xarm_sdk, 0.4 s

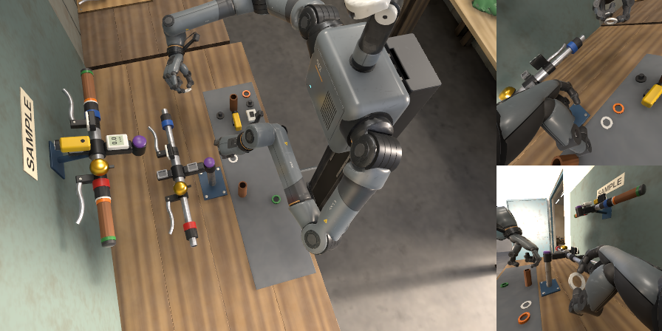R 500 -302 1044, -25 71 -66, 67 62 41, 17, tips 17 23 108, 26 69 109, 6 44 65, -13 42 58. L 384 -45 1002, -15 -10 -98, -94 31 12, 28, tips 17 -16 108, 27 -77 109, 6 -44 75, -13 -41 66. Base. Camera 521 539 2210, -13 -39 -91, -97 25 3
right.set_servo_cartesian([500.0, -301.5, 1043.6, 148.0, -38.9, 154.5])
right.set_gripper_position(149)
right.move_thumb(17.3, 23.0, 107.6)
right.move_index(25.9, 68.6, 109.4)
right.move_middle(5.6, 44.1, 64.9)
right.move_ring(-13.5, 42.1, 58.3)
left.set_servo_cartesian([384.1, -44.8, 1002.4, 173.2, -7.9, -107.0])
left.set_gripper_position(250)
left.move_thumb(17.2, -15.9, 108.0)
left.move_index(26.8, -77.3, 109.1)
left.move_middle(5.6, -43.9, 75.3)
left.move_ring(-13.1, -40.5, 66.5)
base.move(0.0, 0.0, 0.0)

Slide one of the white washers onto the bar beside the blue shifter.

right.set_servo_cartesian([530.4, -302.8, 1053.9, 137.1, -55.6, 148.8])
right.set_gripper_position(115)
right.move_thumb(17.3, 25.1, 106.3)
right.move_index(25.9, 64.2, 107.9)
right.move_ring(-13.2, 41.4, 59.0)
left.set_servo_cartesian([379.9, -73.8, 911.0, 179.4, -0.8, -115.6])
left.set_gripper_position(249)
left.move_thumb(17.1, -16.6, 108.2)
left.move_index(26.9, -77.7, 109.4)
left.move_middle(5.6, -43.9, 75.4)
left.move_ring(-13.2, -40.5, 66.6)
base.move(0.1, 0.0, 0.0)
